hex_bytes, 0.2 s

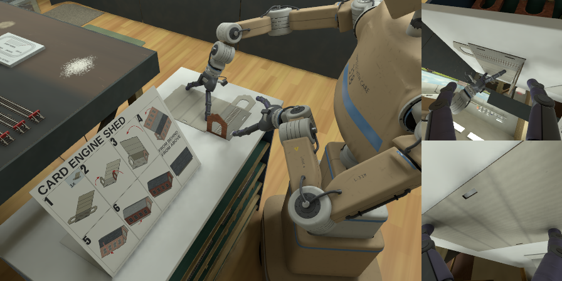R -65 809 964, -45 87 -20, 40 0 -91, 126, tips 0 -101 126, 0 102 129. L 121 710 792, -52 53 67, -55 40 -73, 126, tips 0 74 146, 0 -74 147. Base. Camera 807, 0 72 69, 100 0 0

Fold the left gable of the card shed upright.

8008008008008008000008008008008008008008CC7AA86E77384CA8D000800800800800800800800800800
